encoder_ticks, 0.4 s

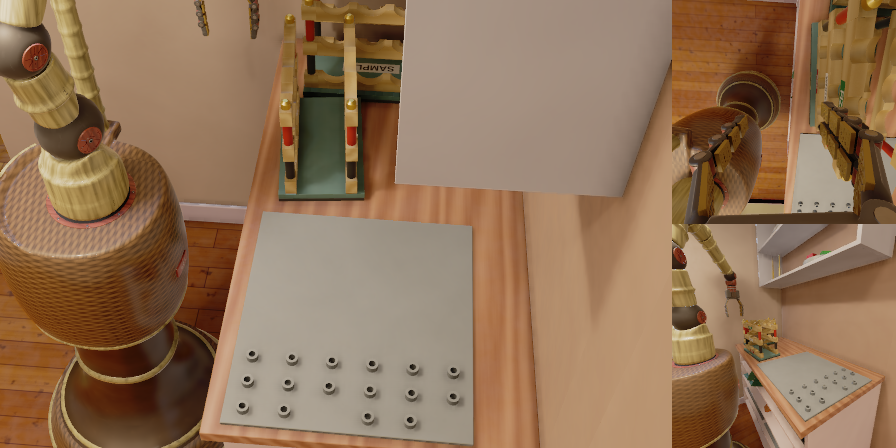R joints -62 -13 26 105 -2 63 141, 236 373 356, 1 -3 -100, 98 21 1, 90. Torso joints 237. Base. Camera 780 -1079 1484, -14 64 -76, 98 21 -1
1343,1905,2342,3243,2031,2759,3647,90,237,0,0,2048

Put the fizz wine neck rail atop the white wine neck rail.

done
